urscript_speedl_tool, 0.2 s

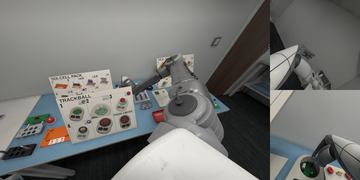R -125 577 682, -27 91 33, -8 -36 93, 0, tips 17 42 134, 17 63 136, 7 48 68, -11 47 60. L -579 125 -99, -94 9 33, 34 0 94, 104, tips 9 10 133, 25 -112 135, 6 -113 135, -11 -113 131. Base. Head -46 43. Camera 638, 0 69 72, 100 0 0

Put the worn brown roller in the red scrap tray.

speedl(in_tool([-0.050, 0.015, -0.078, 0.24, -0.05, -0.33]), a=5) # right
rq_move(255) # right
set_thumb([0.000, 0.000, 0.000]) # right
set_index([0.000, 0.000, 0.000]) # right
set_middle([0.000, 0.000, 0.000]) # right
set_ring([0.000, 0.000, 0.000]) # right
speedl(in_tool([0.000, 0.000, 0.000, 0.00, 0.00, 0.00]), a=5) # left
rq_move(0) # left
set_thumb([0.000, 0.000, 0.000]) # left
set_index([0.000, 0.000, 0.000]) # left
set_middle([0.000, 0.000, 0.000]) # left
set_ring([0.000, 0.000, 0.000]) # left
set_base([0.000, 0.000, 0.00])
set_head([0.00, 0.00])
